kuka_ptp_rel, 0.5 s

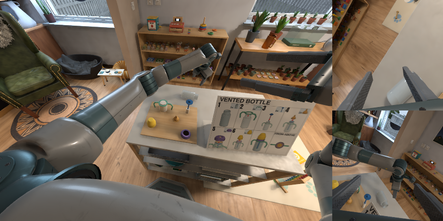R joints 47 37 5 143 -99 91 4, 511 -182 434, 62 71 -32, 78 -56 27, 128. L joints 74 0 -64 60 -139 87 6, 833 -31 147, 46 2 -89, -62 -71 -33, 74. Torso joints 682. Base. Camera 130 17 622, 61 16 -78, 25 -97 0

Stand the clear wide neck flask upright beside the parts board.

L: PTP_REL {A1 1.51, A2 -0.66, A3 -5.50, A4 -0.31, A5 3.12, A6 4.29, A7 -14.43}
